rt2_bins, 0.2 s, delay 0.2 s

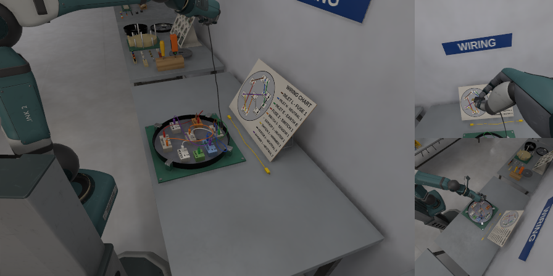R 493 -378 537, 75 1 -66, 1 -100 0, 1, tips 15 36 124, 16 59 125, 6 45 63. Base. Camera -364 -398 766, 76 2 -65, 2 -100 0

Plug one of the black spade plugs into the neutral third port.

0 128 128 128 128 128 128 255 128 122 130 127 133 130 128 128 128 128 128 128
